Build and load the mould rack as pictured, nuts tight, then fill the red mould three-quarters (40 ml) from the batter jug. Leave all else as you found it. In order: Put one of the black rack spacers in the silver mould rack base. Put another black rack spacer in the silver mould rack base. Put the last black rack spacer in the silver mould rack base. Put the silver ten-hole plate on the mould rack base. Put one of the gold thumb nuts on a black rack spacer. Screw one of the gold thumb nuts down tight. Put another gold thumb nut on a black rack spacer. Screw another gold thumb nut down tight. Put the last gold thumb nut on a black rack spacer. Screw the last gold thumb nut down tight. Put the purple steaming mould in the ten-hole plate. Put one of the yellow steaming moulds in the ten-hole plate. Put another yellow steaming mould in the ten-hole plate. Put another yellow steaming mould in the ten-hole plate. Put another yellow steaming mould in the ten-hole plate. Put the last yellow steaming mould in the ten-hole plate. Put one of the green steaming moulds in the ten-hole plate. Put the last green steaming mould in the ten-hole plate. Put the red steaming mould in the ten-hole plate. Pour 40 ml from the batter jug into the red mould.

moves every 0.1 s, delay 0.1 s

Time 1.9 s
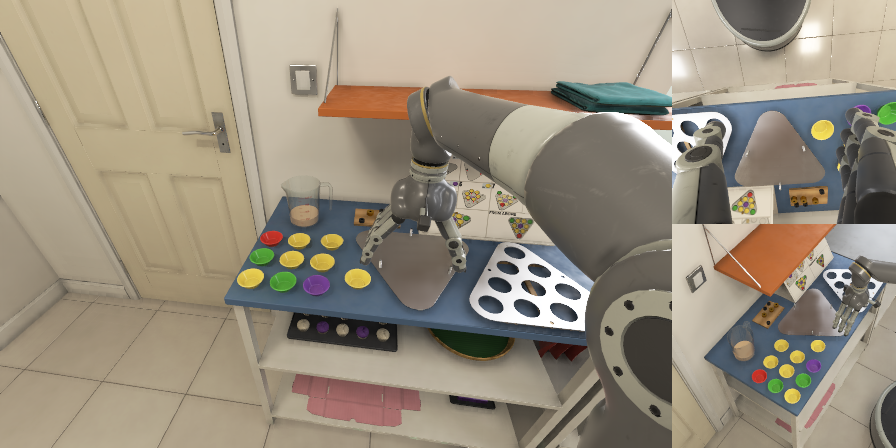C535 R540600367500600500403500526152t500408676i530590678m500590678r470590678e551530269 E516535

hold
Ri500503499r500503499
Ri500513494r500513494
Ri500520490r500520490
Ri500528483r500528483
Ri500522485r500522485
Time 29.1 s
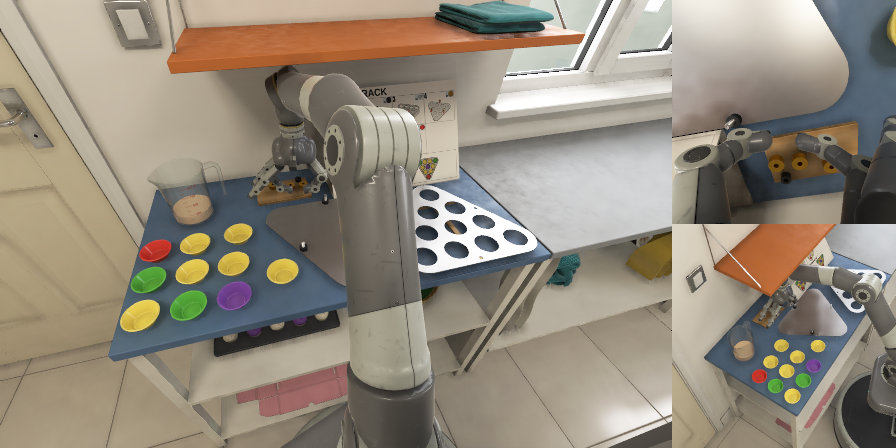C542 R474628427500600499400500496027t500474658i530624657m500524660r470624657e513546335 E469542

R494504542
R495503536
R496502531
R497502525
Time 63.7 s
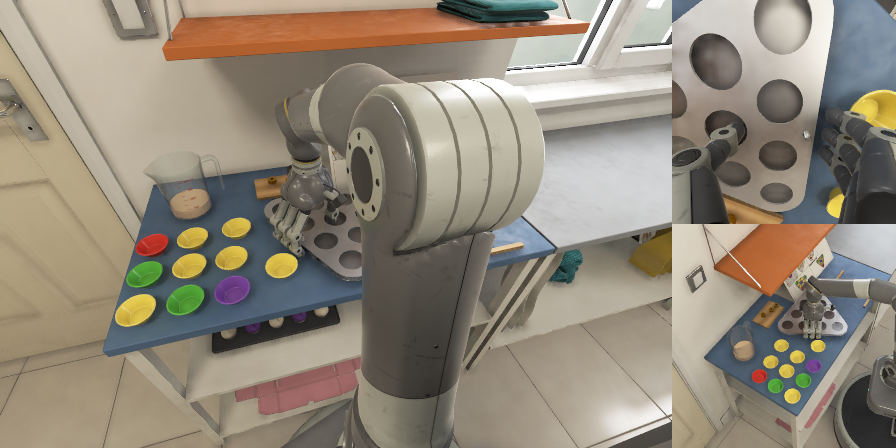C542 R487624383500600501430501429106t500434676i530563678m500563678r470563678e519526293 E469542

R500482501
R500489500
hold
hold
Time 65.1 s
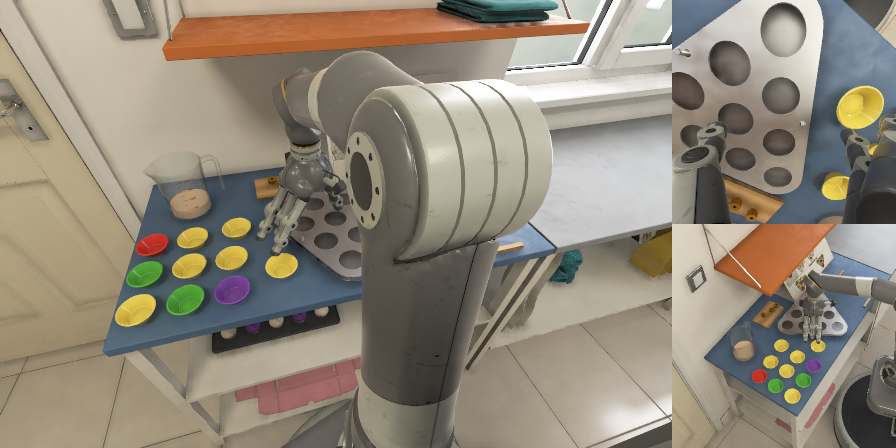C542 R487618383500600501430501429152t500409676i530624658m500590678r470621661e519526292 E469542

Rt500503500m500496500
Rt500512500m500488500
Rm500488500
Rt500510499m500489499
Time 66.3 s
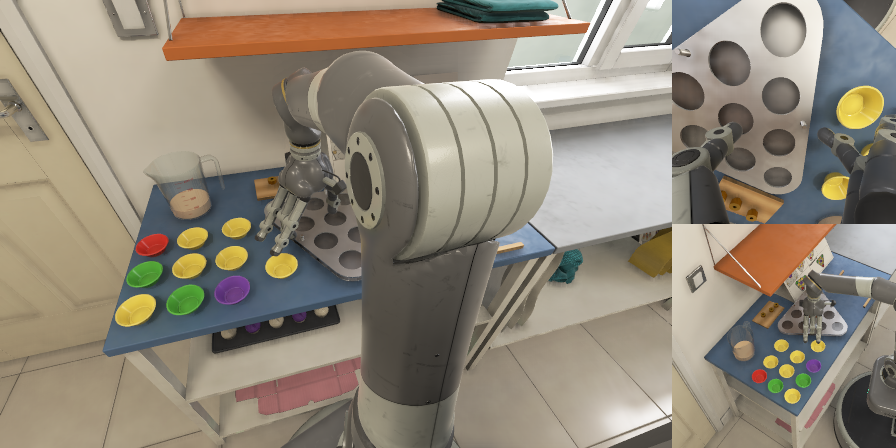C542 R487618383500600501430501429097t500433676i530623659m500554678r470620661e519526292 E469542

R489500512t500510500m500488500e504503516
R486501515t500510500m500488500
R487501515500499500500t500510500m500488500
R486501515t500510500m500488500
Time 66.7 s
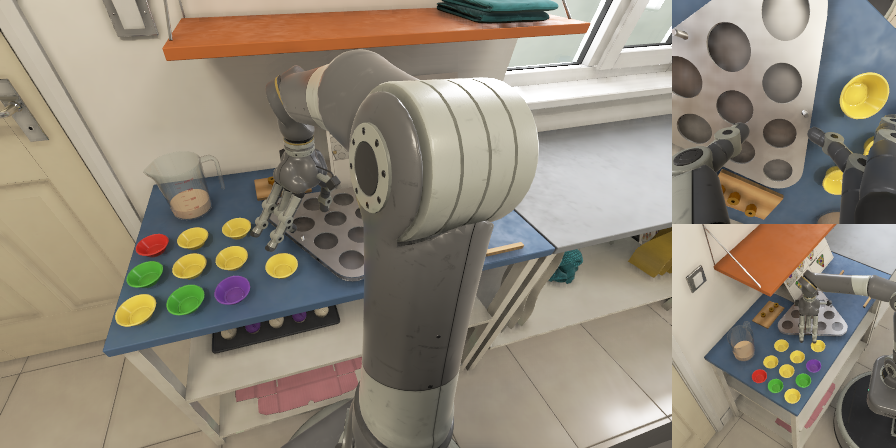C542 R482618388500600501430501428073t500443676i530623659m500539678r470620661e520528300 E469542

R486501515t500512500m500495500
R486501515500499501500t500512500m500495500
R486501515t500512500m500496500
R486501515500499500500t500512500
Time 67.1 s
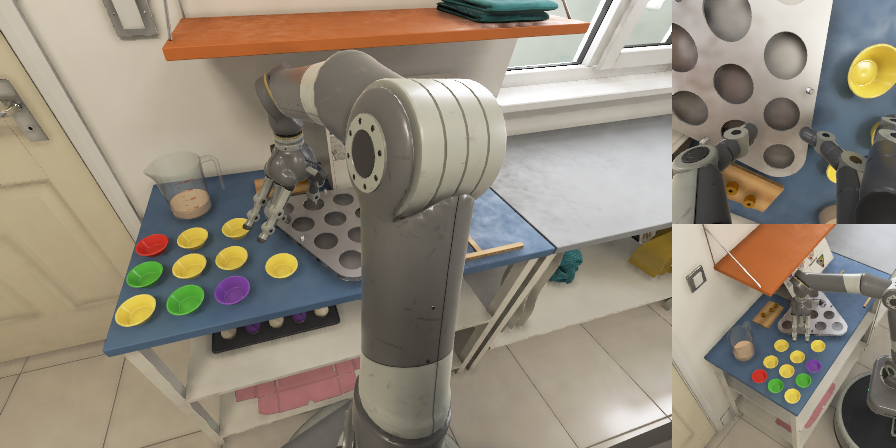C542 R476618395500600500432500427052t500456676i530623659m500531678r470620661e519531309 E469542

R486501515t500512500m500498500
R486501515500499500500t500502499m500496499r500505496
R487501516t500507498i500499501m500487496r500502498
R487501516500499501500t500501500i500502498m500499500r500505496
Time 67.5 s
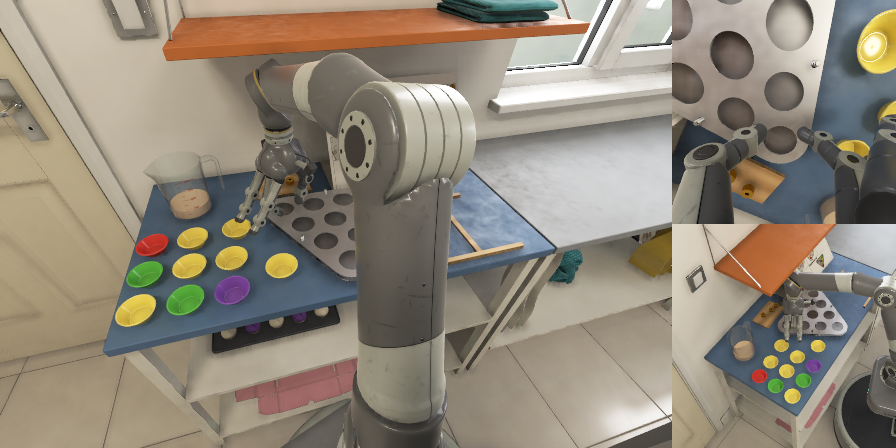C542 R469619402500600500433500426038t500465676i530623659m500526677r470621661e517535318 E469542

R488501516t500509499i500500499m500491498r500502498
R489501517500499500500t500501501i500503497m500507502r500505496
R489501518t500501501i500504496r500505496
R490501519t500499501i500505496m500508502
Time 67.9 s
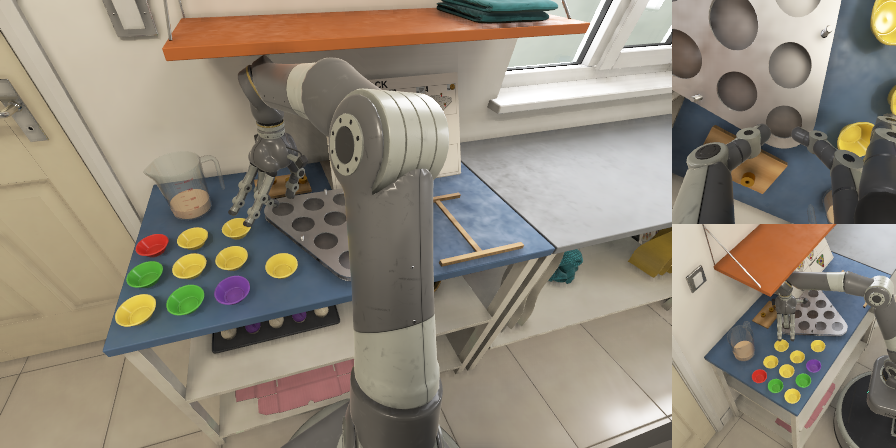C542 R464619409500600499434499425029t500470675i530620661m500522677r470622659e514540326 E469542

R492501519501499501500i500505496r500501498
R493501519r500501499
R494501519500499500500i500501499r500502498
R493501519i500501499r500503497
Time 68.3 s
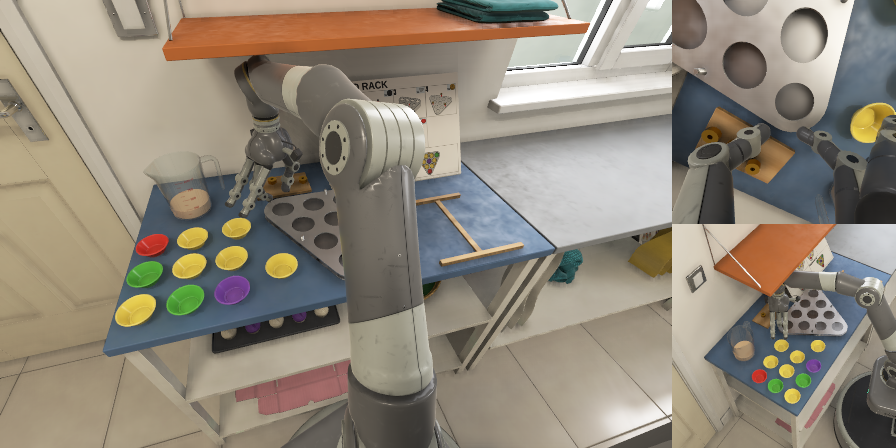C542 R460620417499600499434499425035t500469676i530624658m500528678r470622660e511546334 E469542

R493501519500499500500r500504497
R494501520i500502498
R494501520500499501500r500503497
R494501520r500501499
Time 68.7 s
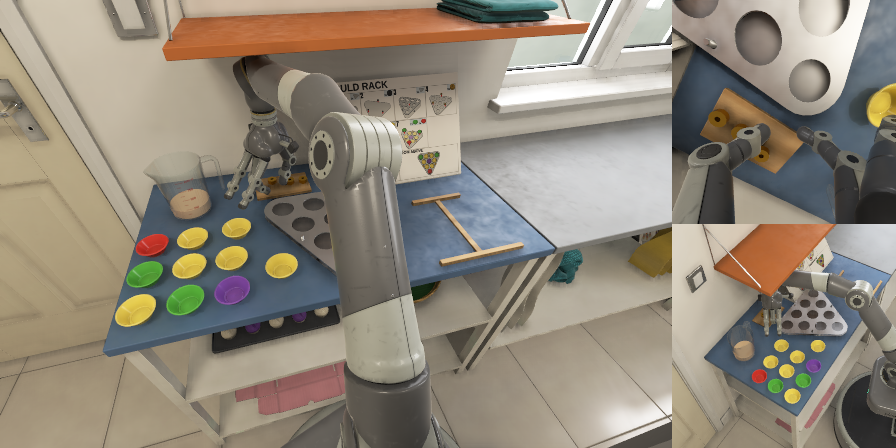C542 R458620425499600499435499424035t500469676i530623659m500528678r470624658e507551340 E469542

R494501520501499500500
R494501520i500503497
R494501519500499500500
R494501519
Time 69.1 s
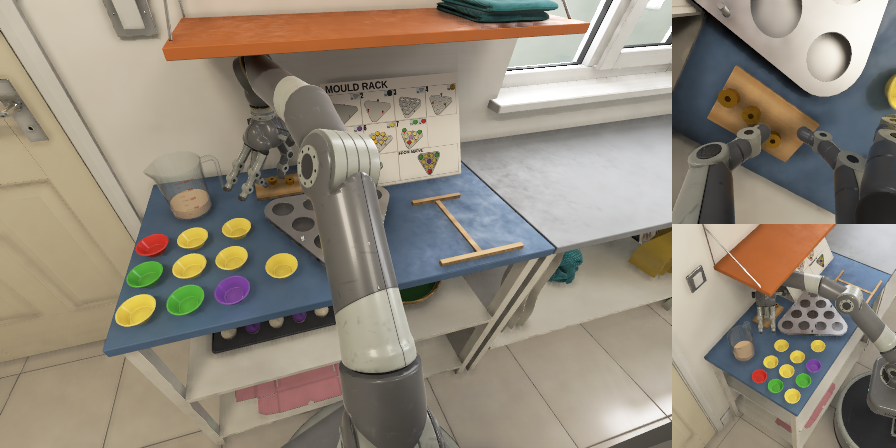C542 R455620434499600499436498423035t500469676i530623659m500528678r470625657e502561348 E469542

R495501516
R496501509
R499500503
hold
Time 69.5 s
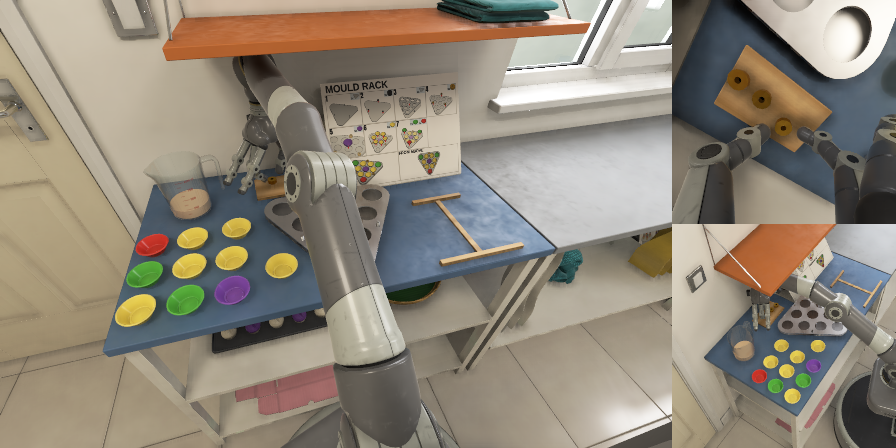C542 R453621440499600498437498423035t500469676i530622659m500528678r470625657e495572354 E469542

hold
R500505500
R499511500
R499512500
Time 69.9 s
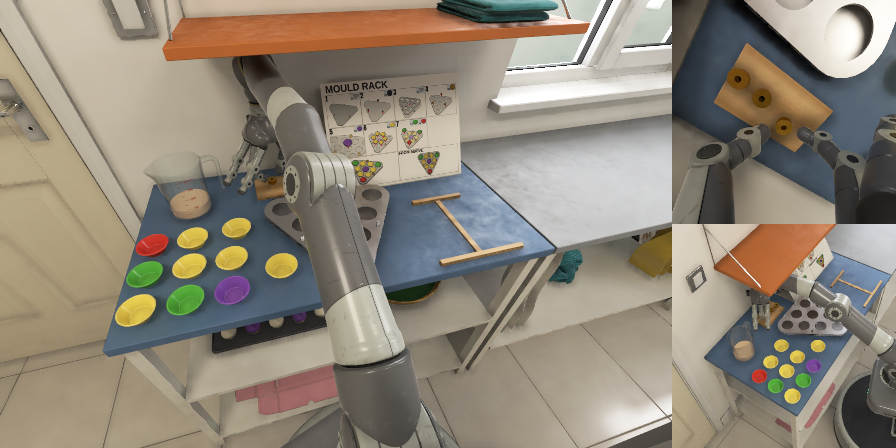C542 R453622440499600498437498423035t500469676i530622659m500528678r470625657e495572354 E469542

R499510500
R500506500
hold
hold
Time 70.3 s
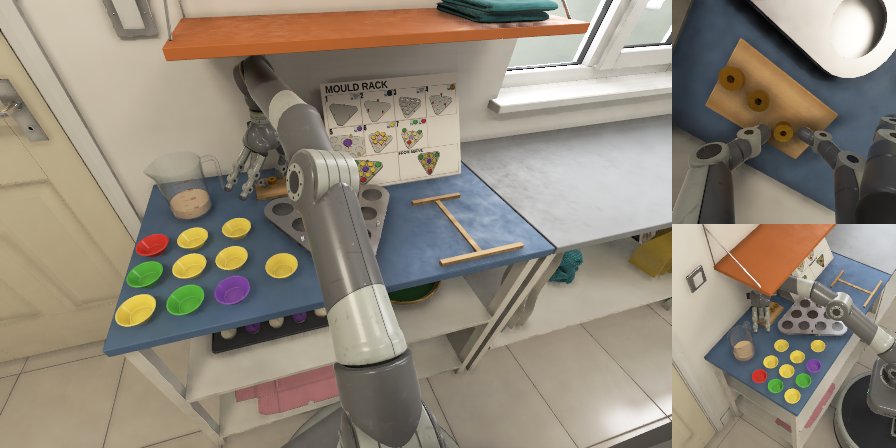C542 R452626440499600499437498423035t500470676i530622659m500528678r470625657e496571353 E469542

hold
Rt500505500i500502498m500495500
hold
Rm500495500
Rt500505500m500495500
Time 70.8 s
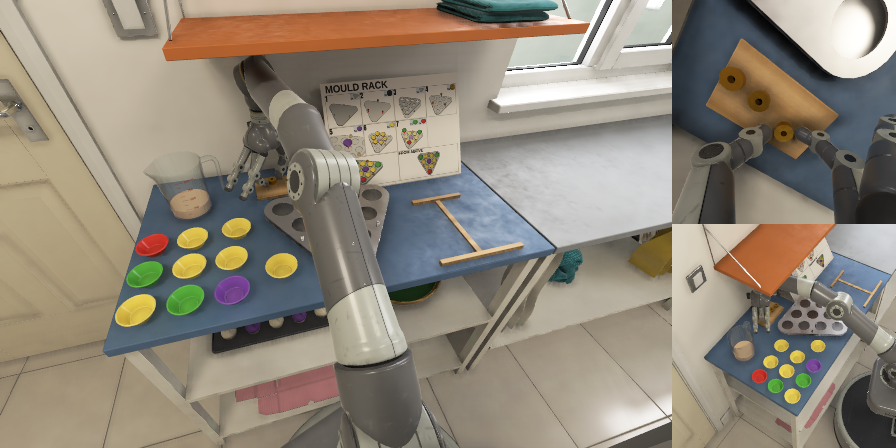C542 R452626440499600499437498423027t500473676i530621660m500523678r470625657e496571353 E469542

Rt500502500m500499500
Rt500503499i500502498m500495498r500498502
Rt500506498i500499501m500491497r500493506
Rt500508498i500495504m500488496
R500496500t500507498i500492506r500492506
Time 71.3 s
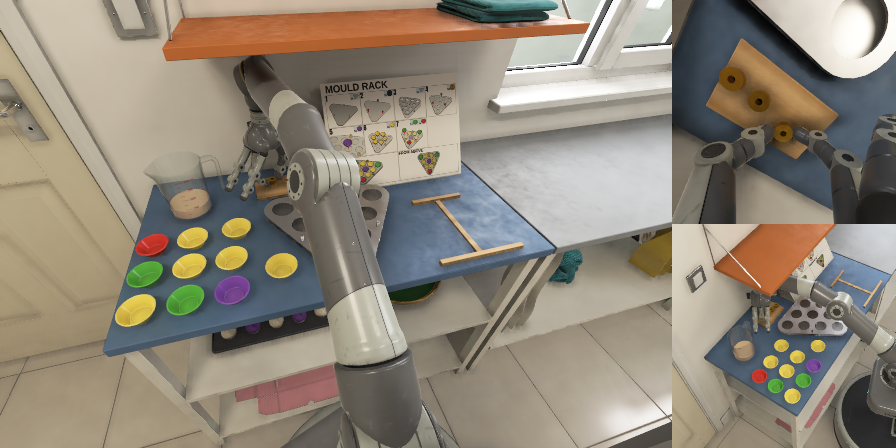C542 R452626440499600499437498423022t500475675i530620661m500520677r470621660e496571353 E469542

R500488499t500508498i500491506r500492506
R503483496i500492506r500492506
R509484489i500492505r500492505
R514490481t500507498i500492505r500492505
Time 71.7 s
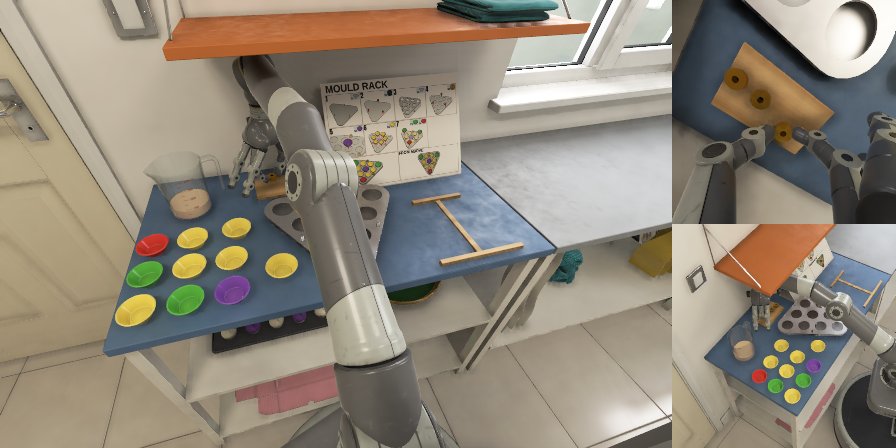C542 R453621439499600499437498423021t500476675i530611668m500520678r470612667e498567351 E469542

R519495475i500496502r500492505
R520499473i500495502r500492505e531465475
R524500468i500495502r500492505
R528500462i500494503r500494503
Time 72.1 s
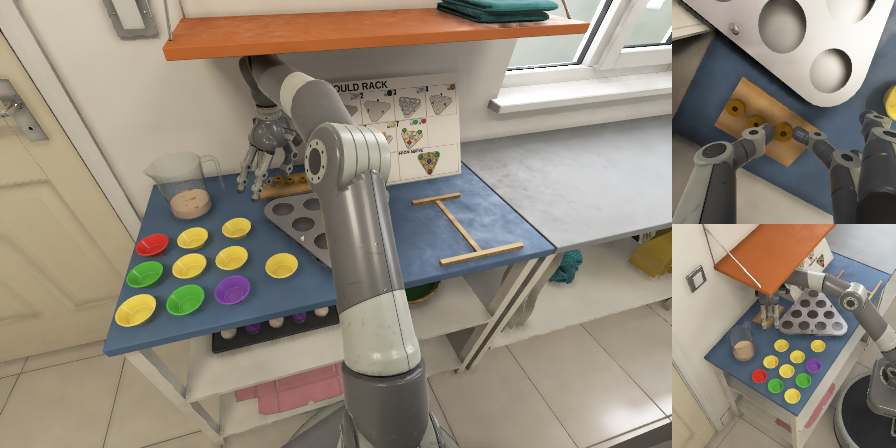C542 R460619430499600499437499423021t500476675i530604672m500520678r470604672e508554343 E469542

R531499458i500494503
R532500458499501500500
R532501458i500496502r500498500
R532500457
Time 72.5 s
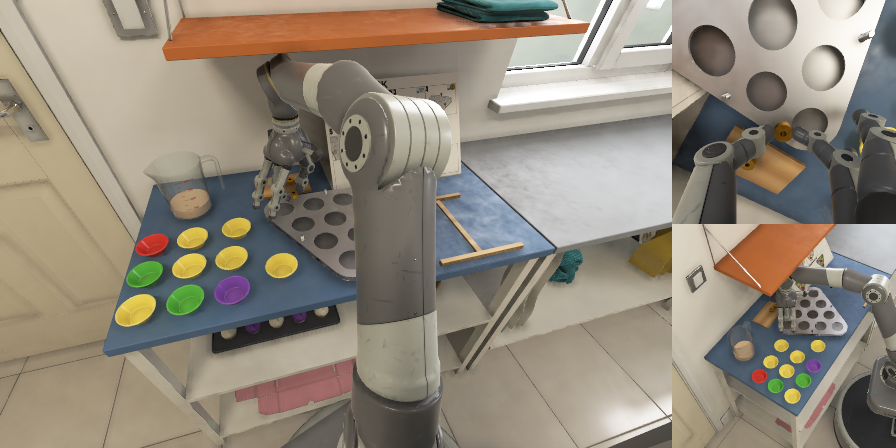C542 R475620410499600499436499423021t500476675i530596676m500520678r470597675e521536320 E469542

R532500458r500498501
R532500458499501500500
R534500460
R536499464
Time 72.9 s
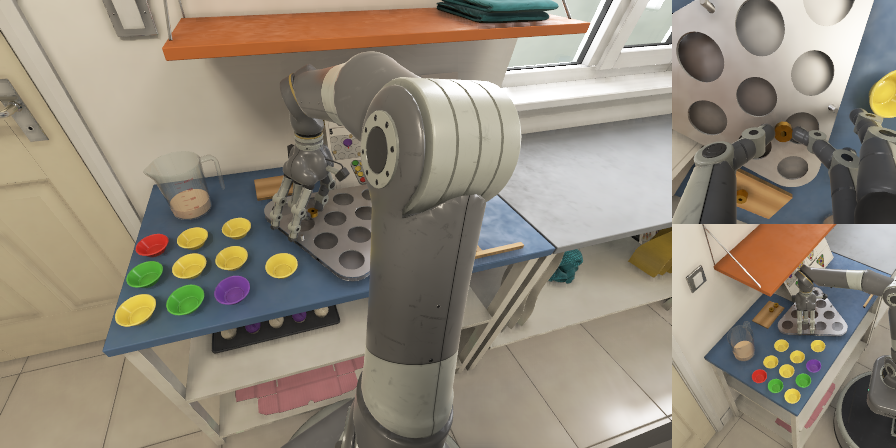C542 R490620392498600500436499424021t500476675i530595677m500520678r470595676e522527298 E469542

R541499478
R546498498
R547497514
R545497521
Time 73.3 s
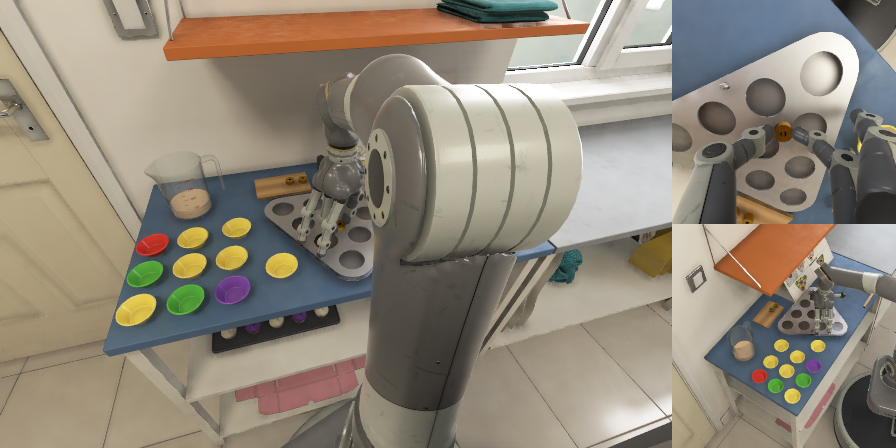C542 R509619386498600499435498424021t500476675i530595677m500520678r470595676e523526292 E469542

R536497520499501499500
R527498515
R515498509
hold
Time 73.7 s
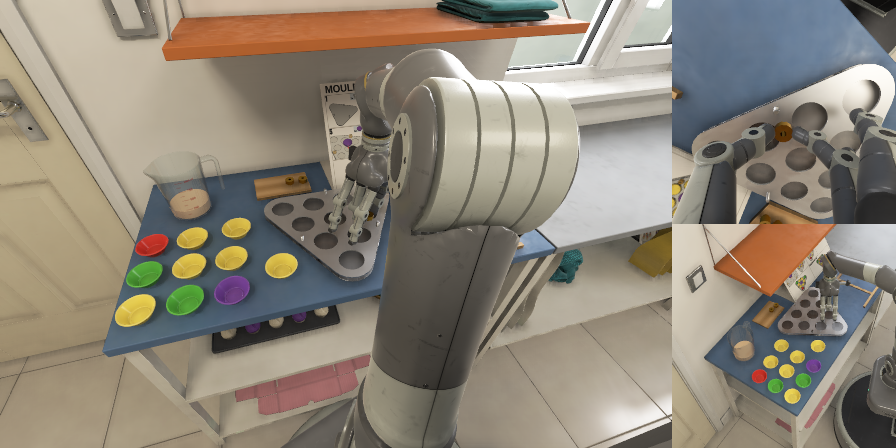C542 R522619393498600498435497424021t500476675i530594677m500520678r470595676e527527298 E469542

hold
R500500500
hold
R501500499
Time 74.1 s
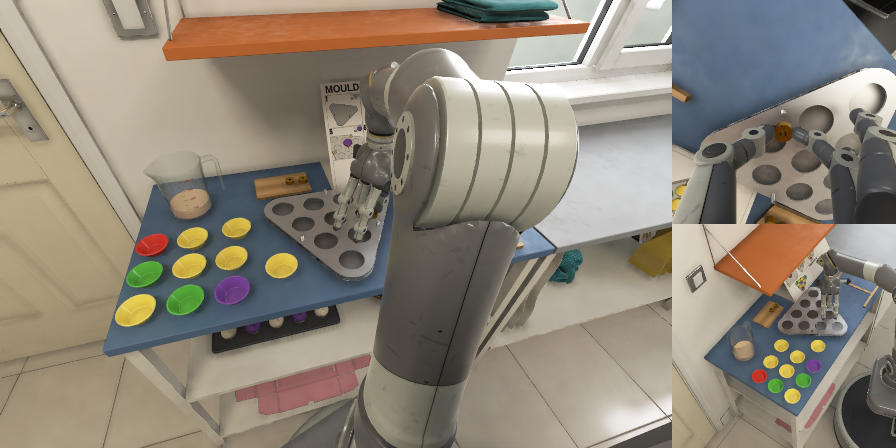C542 R524618394499600498435498424021t500476675i530594677m500520678r470595676e527528299 E469542

R504500496
R507500494
R508500493
R507500494
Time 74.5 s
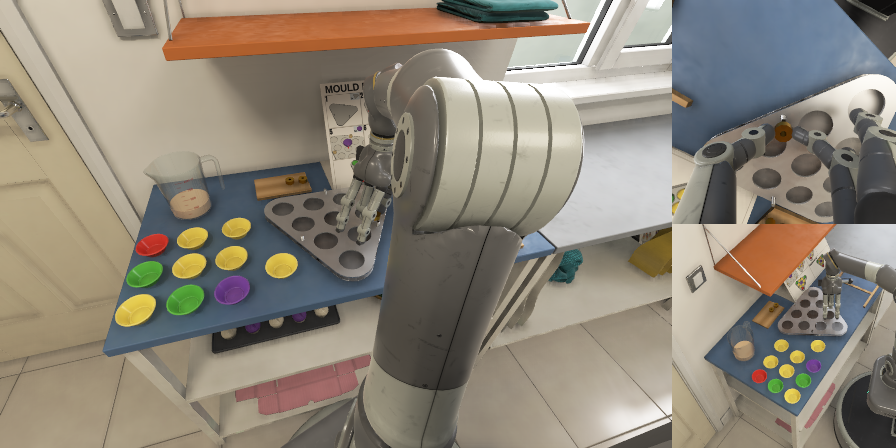C542 R526618392499600498435498424021t500476675i530594677m500520678r470595676e527527296 E469542

R504502497
R502503499
R500504500
R500505500
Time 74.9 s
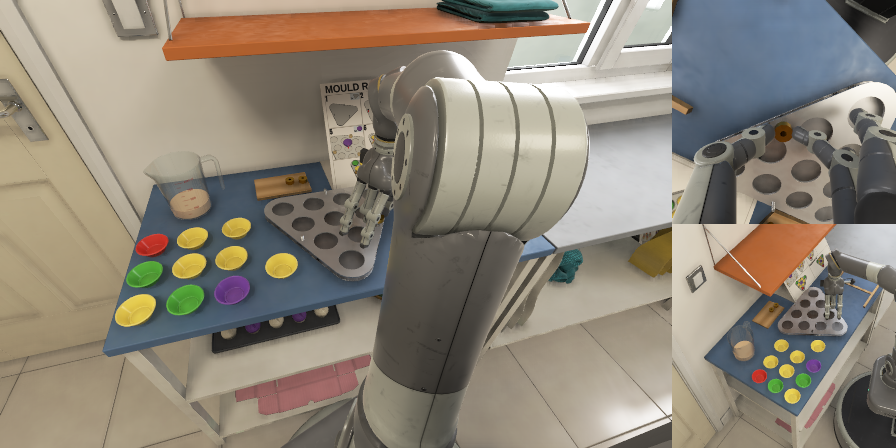C542 R527620391499600498435498424021t500476675i530594677m500520678r470595676e527527296 E469542

R500506500
R500506500500505500500
R500503500500523500500
R500501500501540500500
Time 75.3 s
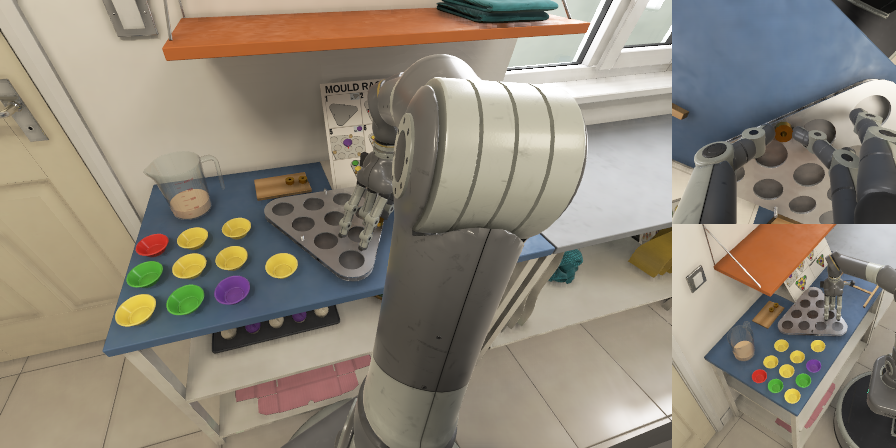C542 R527622391499600498424498435021t500476675i530594677m500521678r470595676e527527296 E469542

R500501500501547500500
R500500500500549500500
R500501501500549500500
R500501501500547500500
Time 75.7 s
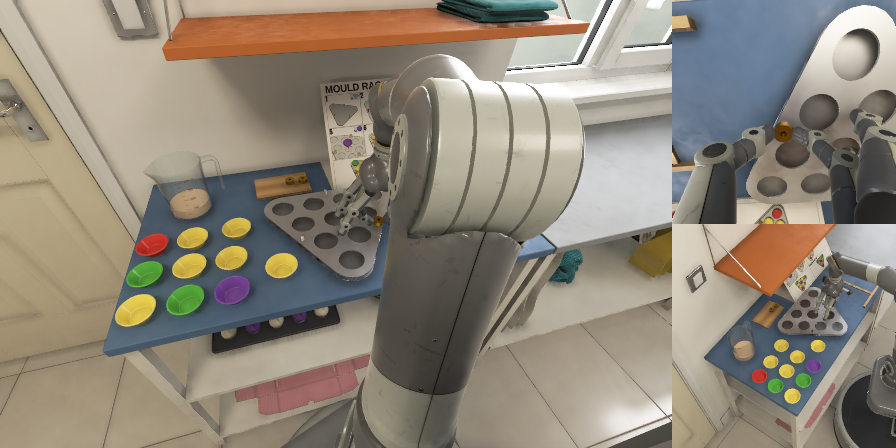C542 R527622391498600500400498503021t500476675i530594677m500520678r470595676e526527296 E469542

R500500500500546500500
R500500500500546500500
R500501501500547500500
R500501501500547500500
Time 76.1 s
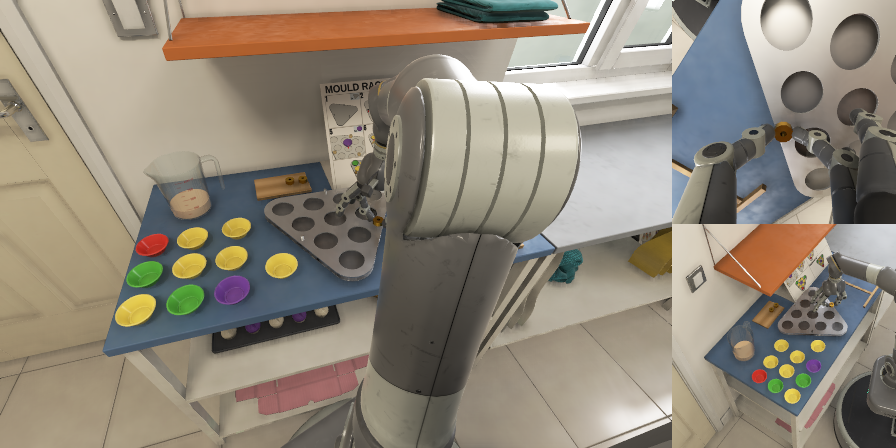C542 R527622391499600501427499568021t500476676i530594677m500520677r470595676e525527295 E469542

R500500500501546500500
R500500500501546500500
R500501501500546500500
R500501501500547500500
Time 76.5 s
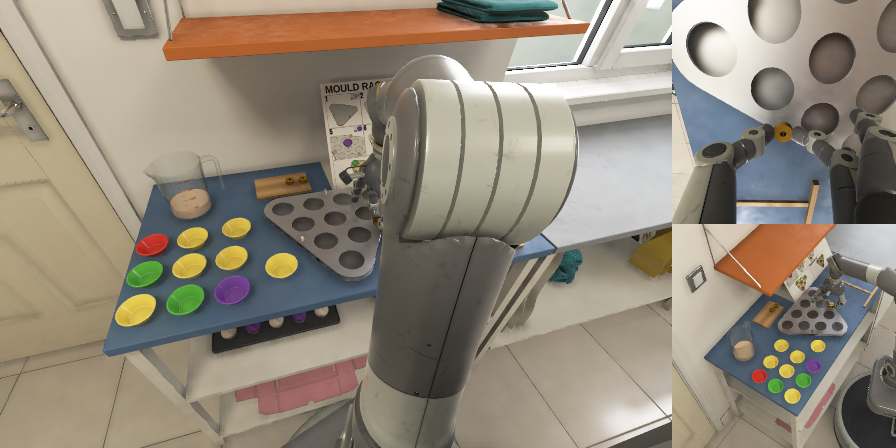C542 R528622391500600502489498599021t500475676i530594677m500520677r470595676e524527295 E469542

R500500500500547500500
R500500500500546500500
R500501501501546500500
R500500500501547500500
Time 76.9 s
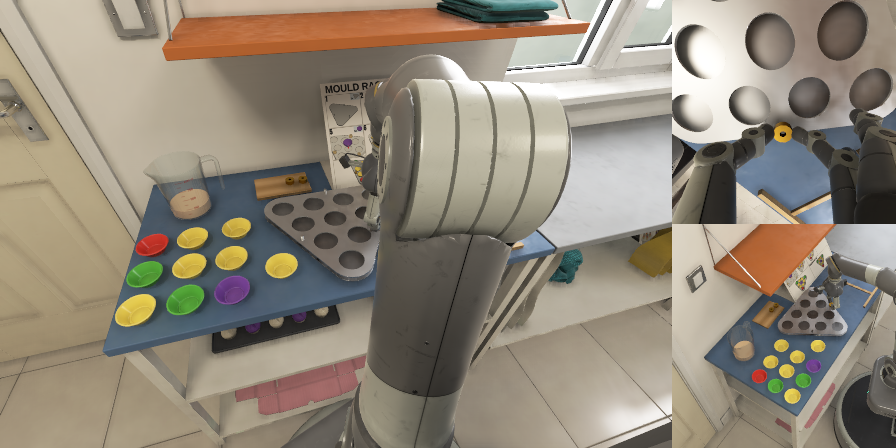C542 R528622391501600501550498587021t500475676i530594677m500520677r470595676e523527295 E469542

R500500500500548500500m500491497
R500500501500548500500e503501502
R500500501500548500500
R500500500501548500500
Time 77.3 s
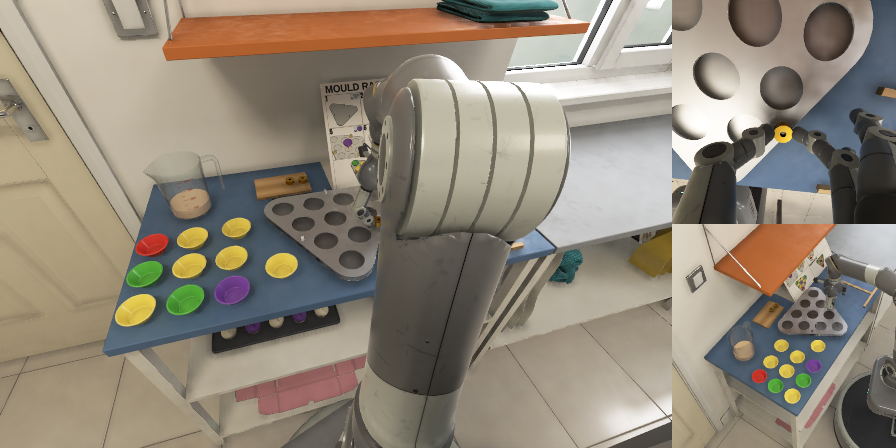C542 R528622391502600500595498531021t500475676i530594677m500520677r470595676e524527295 E469542

R500500501501549500500
R500500501500549500500
R500500501500548500500
R500500500500549500500
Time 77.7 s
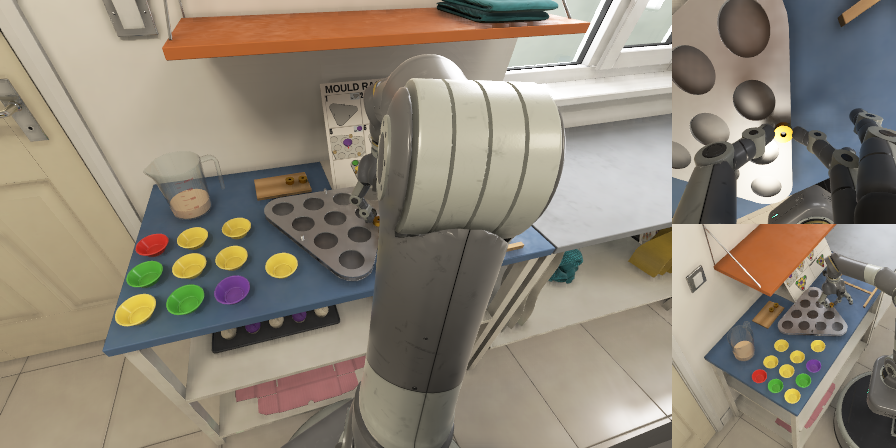C542 R528622391502600499591498458021t500476676i530594677m500520678r470595676e523527296 E469542

R500500500500549500500
R500500501500549500500
R500500500500549500500
R500500500500548500500
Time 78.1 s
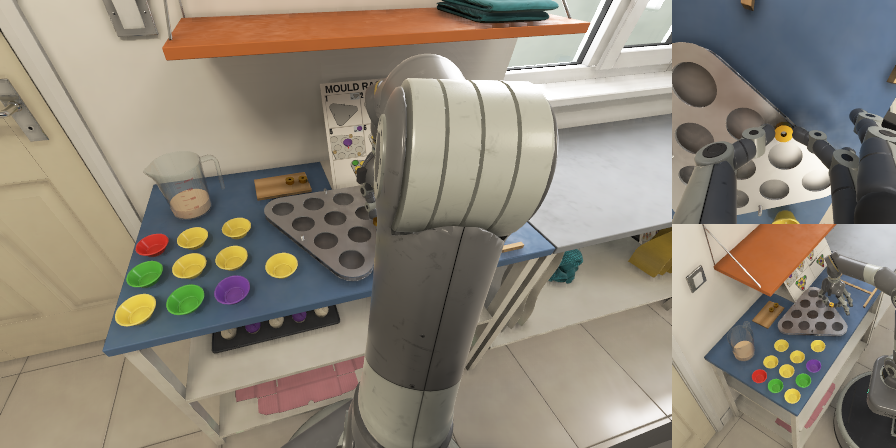C542 R527622391500600498528498404021t500476676i530594677m500521678r470595676e523527297 E469542

R500500500500547499500
R500500500500534499500
R500500500500514500500
hold
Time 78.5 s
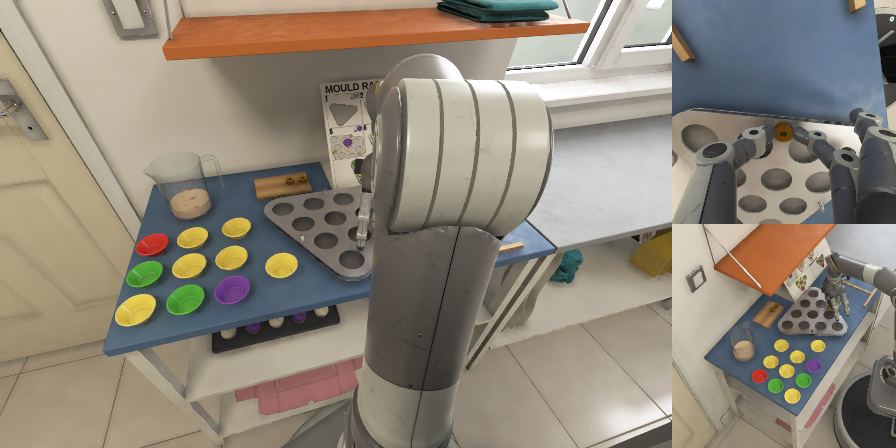C542 R527622391500600498479498402021t500476676i530594677m500521678r470595676e522527297 E469542

hold
Rt500505498m500493498
R500499500t500501500m500498500
Rt500499500m500501500
R500499500500497500500t500497500m500502500
R500500500500480500500t500496500m500503500
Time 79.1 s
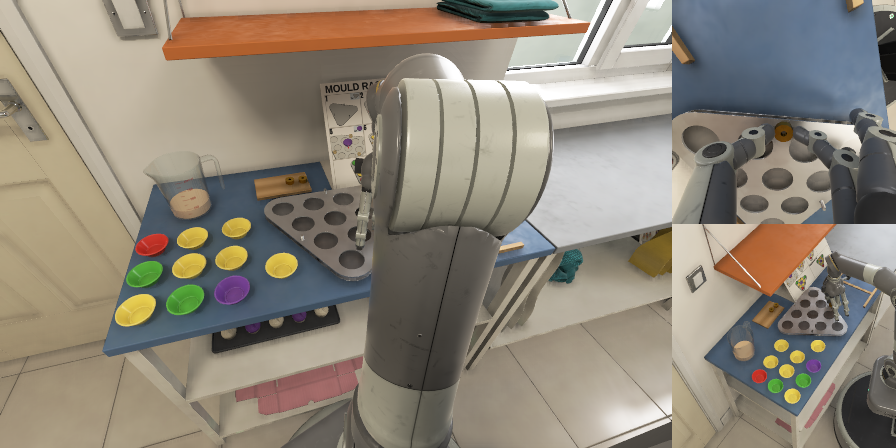C542 R527622391499600498480498402024t500475676i530594677m500522678r470595676e522527297 E469542

R501500500500460500500m500503500
R501500500500452500500t500498500
R500500500500451500500i500514493m500502500r500513493
R500500500500450500500i500519490m500502500r500519490
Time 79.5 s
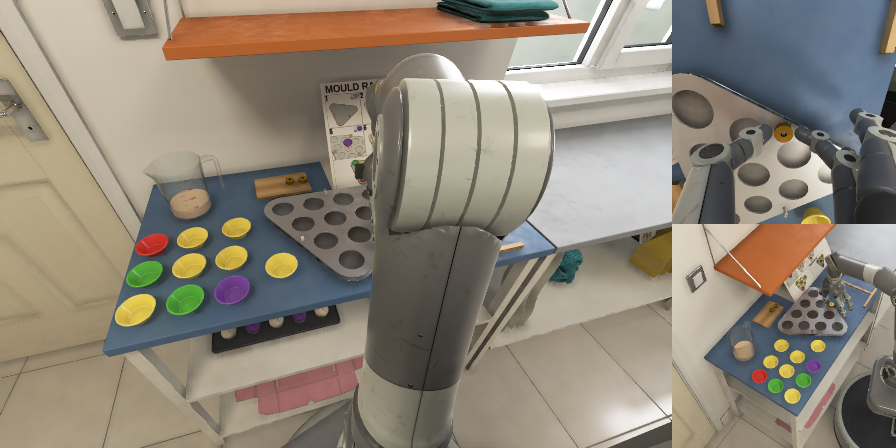C542 R528622391501600498538498408030t500472676i530595677m500525678r470595676e523527297 E469542

R500500500500450500500t500499500i500518489r500523486
R500500500500451500500i500512491r500514490
R500500500500451500500i500506495r500510492
R500499500500451501500i500507494r500508493
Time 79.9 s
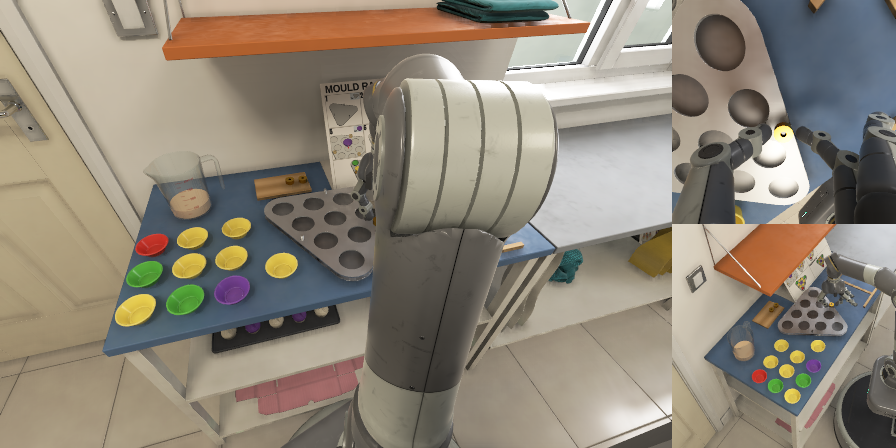C542 R528622391502600499592498460032t500471676i530612668m500527678r470617664e523527296 E469542

R500499500500452501500r500508493
R500500501500453500500r500505496
R500500501500453500500i500506495e504499499
R500500500500453500500
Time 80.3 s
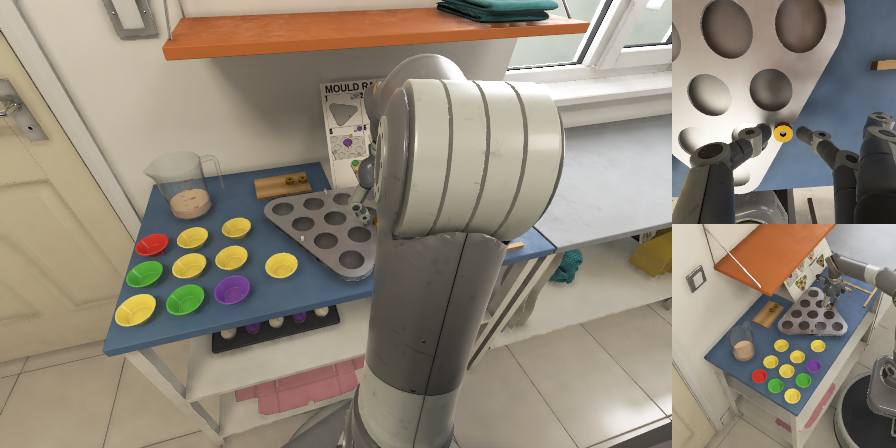C542 R528622391502600501595498532033t500471676i530613666m500527678r470624658e524527295 E469542

R501500500500453500500
R499500500500453500500
R499500500500453500500i500506495
R500500499500453500500
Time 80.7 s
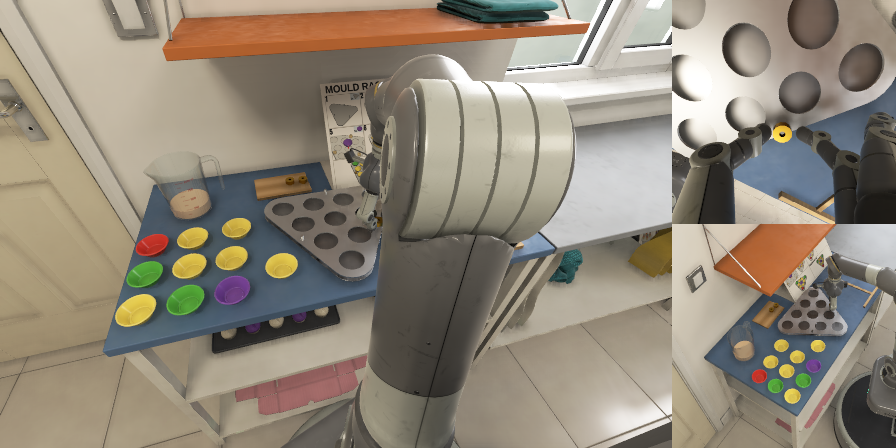C542 R528622391501600502549498587033t500471676i530614666m500527678r470625657e524527294 E469542

R500500500500453500500
R500500500500453500500i500505496
R500500500500453500500i500505496
R500500500500453500500i500505496
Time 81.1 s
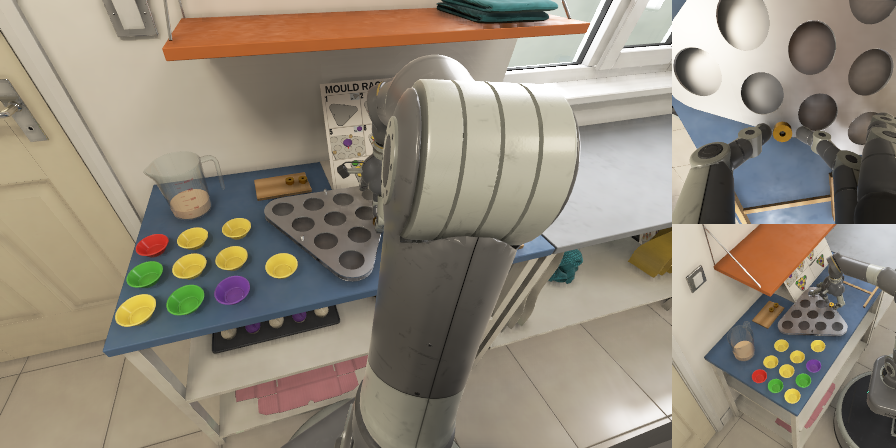C542 R527622391499600502479498598033t500471676i530617663m500527678r470625657e524527294 E469542

R500500500500453500500i500505496
R500500500500454500500i500505496
R500500500500454499500
R500500500500453499500
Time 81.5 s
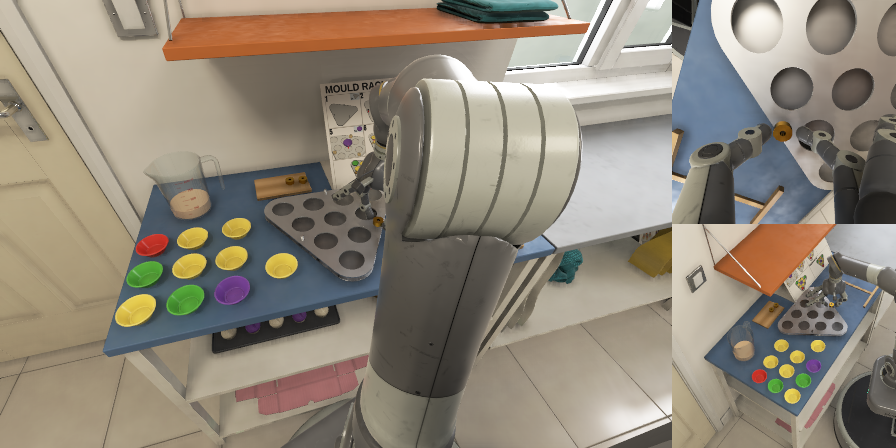C542 R527622391498600502425497566033t500471676i530622659m500527678r470625657e525527295 E469542

R500500499500453500500
R500500499500453500500
R500500500500453500500
R500500500500453500500e506501503
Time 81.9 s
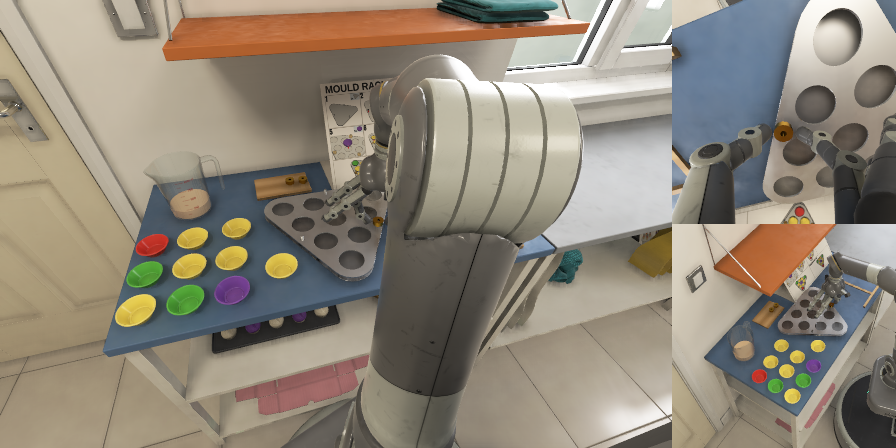C542 R527622391498600500401498490033t500471676i530625657m500527678r470625657e525527295 E469542

R500500500500453500500t500501500m500499500
R501500500500466499500t500505500m500494500
R499501500500485499500
Rt500505500m500495500
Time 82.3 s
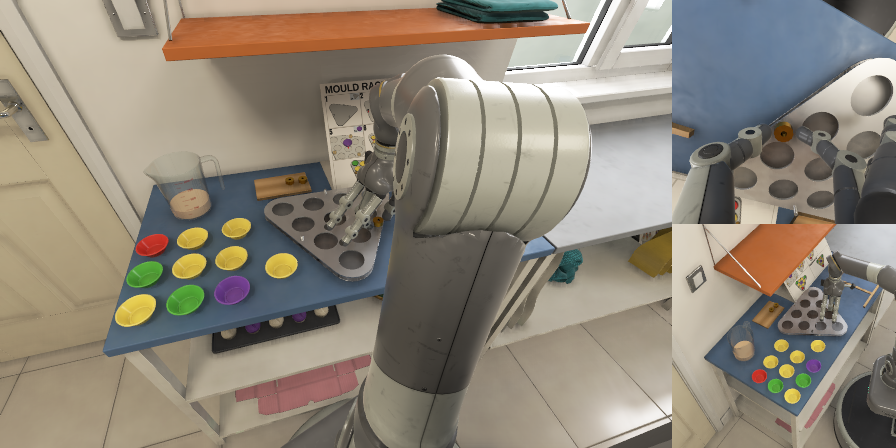C542 R527622391498600499421498439030t500472676i530625657m500526678r470625657e527527296 E469542

R500500500500501500500t500502500m500497499
R500500500500514500500t500504499i500497503m500493498r500497503
R500500500500533500500t500506498i500493506m500489496r500493506
R500500500500544500500t500507497i500493506m500488496r500493506
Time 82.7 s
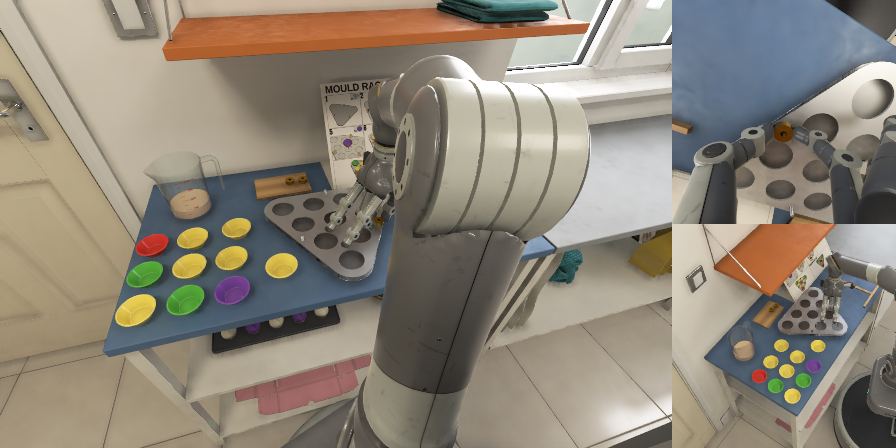C542 R527622391499600499418498443024t500475676i530624657m500522678r470624657e527527296 E469542

R500500500500547501500t500509497i500492506m500488496r500492506
R500499500500548501500i500492506r500492506
R500499500500548500500i500492506r500492506
R500500500500547500500i500492505r500492505
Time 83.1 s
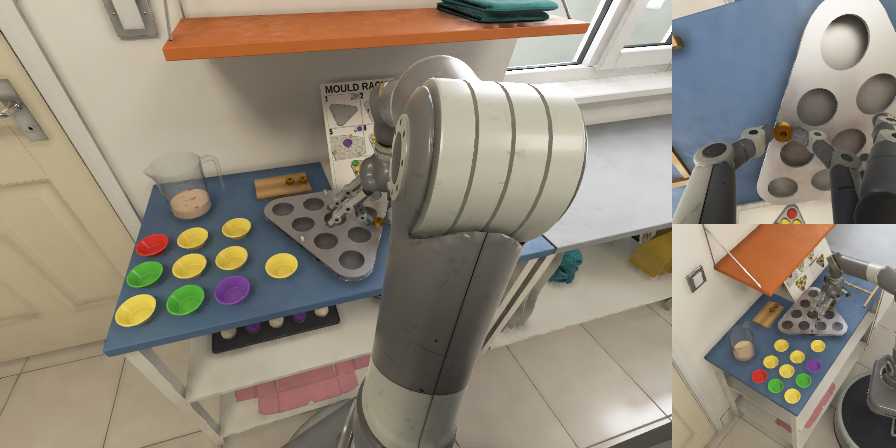C542 R527622391498600500402498519022t500475676i530614666m500521678r470614666e526527295 E469542

R500499500500547500500i500492505r500492505
R500499500500547500500i500492505r500492505
R500500500500547500500i500492505r500492505
R500499500500547500500
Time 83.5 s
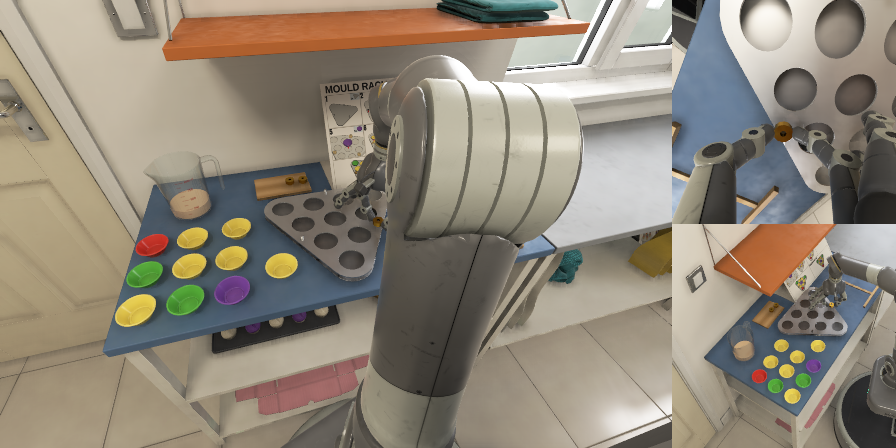C542 R527622391499600501439498579022t500475676i530604672m500521678r470604672e525527295 E469542

R500499501500547500500
R500499500500547500500
R500500500500547500500
R500500500500547500500
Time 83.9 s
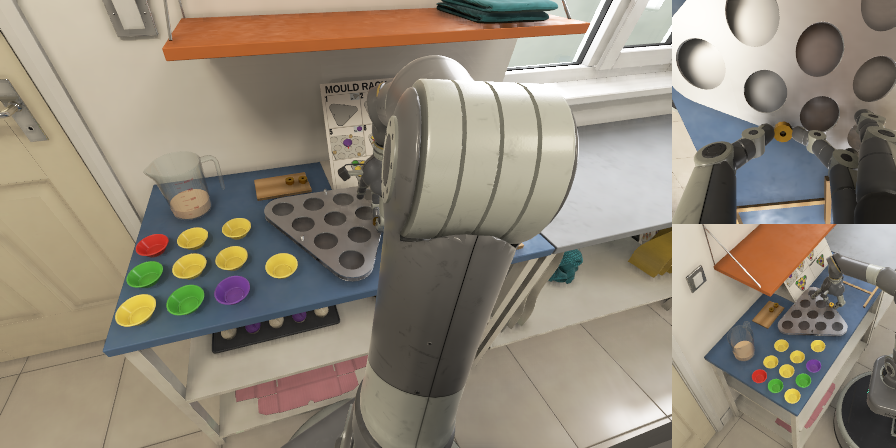C542 R528622391500600502507498600022t500475676i530600675m500520678r470600675e524527295 E469542

R500499500501547500500
R500499501501547500500
R500499501500547500500
R500499501500547500500
